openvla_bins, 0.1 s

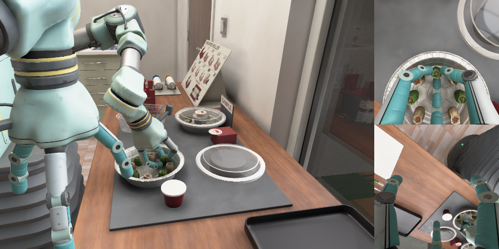R -147 91 332, -2 91 41, -29 -40 87, 142, tips 0 -82 147, 71 41 147, -71 41 147. L -69 98 740, 30 68 67, 94 -8 -33, 18, tips 0 17 146, 14 -8 146, -15 -8 146. Base. Camera 425, 2 -91 -41

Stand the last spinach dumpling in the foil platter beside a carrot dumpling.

128 128 128 128 128 128 255 128 128 128 128 128 128 128 128 128 128 128 128 128 128 128 5 128 128 128 128 128 128 128 128 128 128 128 128
